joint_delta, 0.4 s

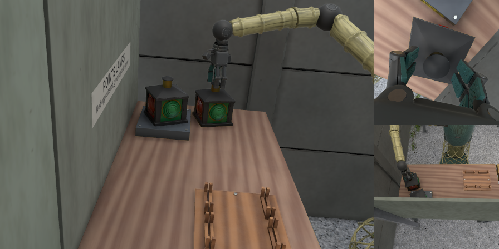R joints 131 52 43 88 -65 -78 0, 796 -454 1034, 1 1 -100, 40 -92 0, 78. Torso joints 593. Base. Camera 718 1209 1572, 10 -90 -41, -99 -15 8

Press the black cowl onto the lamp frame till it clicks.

R538489515473524442488500 B500500500
